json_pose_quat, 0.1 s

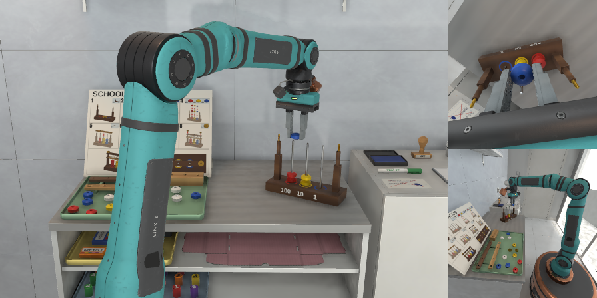R 692 -230 202, 0 0 -100, 26 96 0, 28. Camera -659 -412 599, 91 27 -31, 28 -96 0
{"arm": {"position": [0.692, -0.230, 0.202], "rotation": [0.001, -0.133, -0.991, -0.002], "gripper": 0.028}}

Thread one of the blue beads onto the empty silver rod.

{"arm": {"position": [0.721, -0.287, 0.215], "rotation": [0.000, -0.133, -0.991, 0.001], "gripper": 0.000}}
